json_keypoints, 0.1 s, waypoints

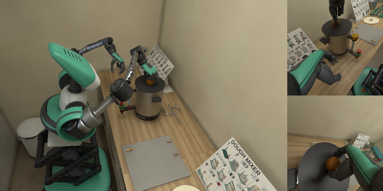R 571 58 295, 0 -1 -100, 76 -65 1, 42, tips 14 16 124, 24 72 125, 6 72 125, -10 42 56, -22 41 51. L 376 252 269, -29 -31 -90, -90 41 15, 37, tips 15 -20 124, 24 -73 125, 6 -73 125, -10 -40 66, -22 -39 60. Base. Camera 166 -917 1034, 27 72 -64, 95 -30 6
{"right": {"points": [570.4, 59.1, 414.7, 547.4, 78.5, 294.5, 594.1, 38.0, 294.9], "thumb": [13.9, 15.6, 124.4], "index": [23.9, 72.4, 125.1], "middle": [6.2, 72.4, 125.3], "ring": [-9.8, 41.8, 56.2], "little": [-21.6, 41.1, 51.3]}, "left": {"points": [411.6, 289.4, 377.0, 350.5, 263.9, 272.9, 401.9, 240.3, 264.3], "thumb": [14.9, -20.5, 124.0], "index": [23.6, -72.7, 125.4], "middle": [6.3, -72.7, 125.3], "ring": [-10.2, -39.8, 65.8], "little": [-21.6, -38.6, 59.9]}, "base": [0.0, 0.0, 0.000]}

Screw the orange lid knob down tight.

{"right": {"points": [571.5, 59.6, 412.8, 553.3, 73.9, 292.7, 588.7, 42.3, 292.9], "thumb": [16.7, 33.7, 121.7], "index": [22.7, 63.4, 123.3], "middle": [5.9, 62.1, 122.4], "ring": [-9.6, 41.7, 55.9], "little": [-21.4, 41.7, 50.7]}, "left": {"points": [412.2, 289.1, 377.3, 350.7, 263.7, 273.3, 402.9, 239.7, 264.5], "thumb": [15.6, -20.2, 124.0], "middle": [6.3, -72.8, 125.3], "ring": [-10.3, -40.5, 64.8], "little": [-21.3, -38.6, 60.0]}, "base": [-0.2, 0.1, 0.001]}
